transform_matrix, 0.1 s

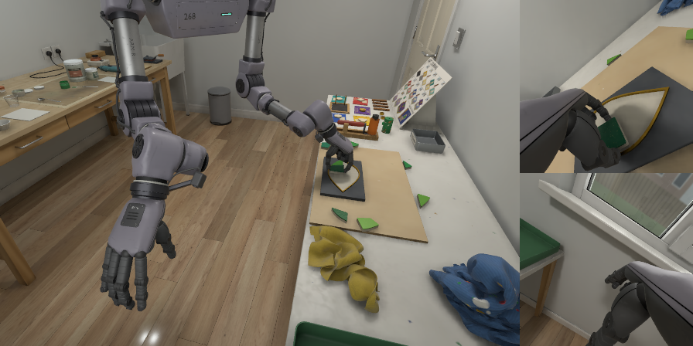R 575 -423 173, 14 -1 -99, 61 -79 10, 96, tips 15 -12 123, 26 105 124, 5 106 125, -16 106 122, -40 102 103. L 399 311 40, -7 1 -100, -70 -71 4, 28, tips 14 -16 124, 23 -75 126, 5 -45 64, -12 -42 57, -28 -39 52. Base. Camera 960 -496 620, -66 52 -55, 61 79 2
right matrix: 0.779 0.612 0.136 0.575 0.619 -0.785 -0.015 -0.423 0.098 0.095 -0.991 0.173; gripper: 0.096; thumb: 0.015 -0.012 0.123; index: 0.026 0.105 0.124; middle: 0.005 0.106 0.125; ring: -0.016 0.106 0.122; little: -0.040 0.102 0.103
left matrix: 0.710 -0.701 -0.066 0.399 -0.702 -0.712 0.011 0.311 -0.055 0.038 -0.998 0.040; gripper: 0.028; thumb: 0.014 -0.016 0.124; index: 0.023 -0.075 0.126; middle: 0.005 -0.045 0.064; ring: -0.012 -0.042 0.057; little: -0.028 -0.039 0.052
base: 0.000 0.000 0.000

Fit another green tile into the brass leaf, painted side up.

right matrix: 0.779 0.612 0.135 0.575 0.619 -0.785 -0.014 -0.423 0.097 0.095 -0.991 0.173
left matrix: 0.708 -0.701 -0.087 0.397 -0.704 -0.710 -0.009 0.310 -0.056 0.067 -0.996 0.039; gripper: 0.013; thumb: 0.015 -0.024 0.123; index: 0.022 -0.068 0.125; little: -0.027 -0.039 0.052
